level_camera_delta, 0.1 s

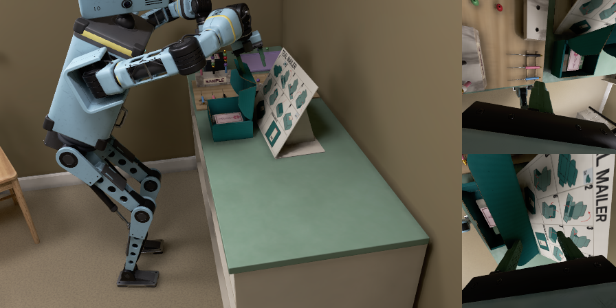R 55 650 1662, 26 96 4, 96 -26 13, 70. L -124 701 1967, 13 92 -37, -4 -37 -93, 0. Base. Camera 918, -2 53 85, 100 5 0

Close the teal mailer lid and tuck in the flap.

R479526497498500510496 L500500500 B500500500
